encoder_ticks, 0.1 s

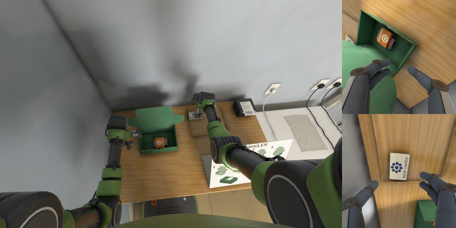R joints 3 23 53 13 -37 164, 659 -233 98, 0 4 -100, -99 -10 0, 88, tips 0 -53 145, 12 52 147, -12 52 147. L joints -4 -3 99 -14 -103 -62, 459 168 158, 18 -38 -91, -40 82 -42, 35, tips 0 27 146, 12 -26 147, -12 -25 147. Torso joints 828. Base. Camera 101 -7 1018, 51 -5 -86, -10 -99 0
2086,2314,2647,2196,1628,3916,88,0,-53,145,12,52,147,-12,52,147,2000,2018,3169,1894,874,1341,35,0,27,146,12,-26,147,-12,-25,147,828,0,0,2048

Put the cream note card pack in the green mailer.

2086,2312,2652,2195,1624,3917,89,0,-53,145,12,52,147,-12,52,147,2000,2018,3171,1894,873,1341,35,0,27,146,12,-26,147,-12,-25,147,804,0,0,2048
